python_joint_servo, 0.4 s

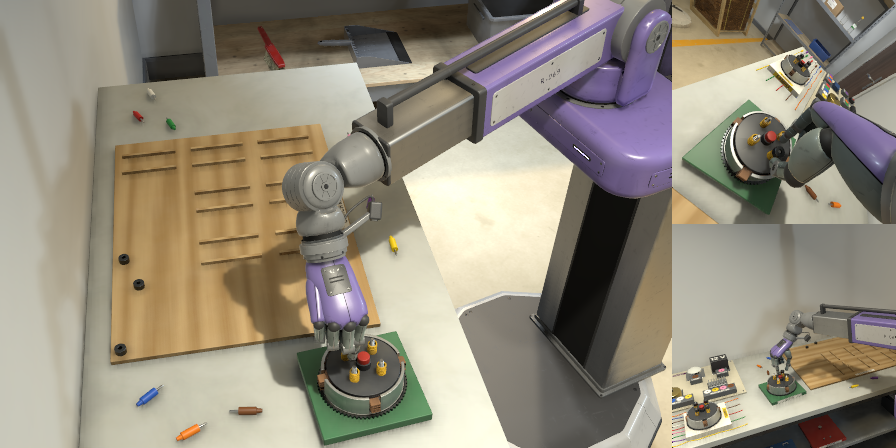R joints -13 86 144 35 -74 -76, 657 251 954, 0 -2 -100, 12 99 -1, 11, tips 15 26 122, 15 68 123, 6 36 86, -8 31 78, -18 32 70. Torso joints 705. Base. Camera 997 916 1847, -32 -67 -67, -90 43 0
arm.servo_j([-0.227, 1.494, 0.144, 0.612, -1.297, -1.331])
arm.gripper.move(0.011)
arm.move_thumb(0.015, 0.026, 0.122)
arm.move_index(0.015, 0.068, 0.123)
arm.move_middle(0.006, 0.036, 0.086)
arm.move_ring(-0.008, 0.031, 0.078)
arm.move_little(-0.018, 0.032, 0.070)
torso.move(0.705)
base.move(0.000, 0.000, 0.000)

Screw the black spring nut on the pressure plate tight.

arm.servo_j([-0.266, 1.502, 0.248, 0.535, -1.861, -2.113])
arm.gripper.move(0.010)
arm.move_thumb(0.016, 0.026, 0.122)
arm.move_middle(0.006, 0.036, 0.087)
arm.move_little(-0.018, 0.032, 0.071)
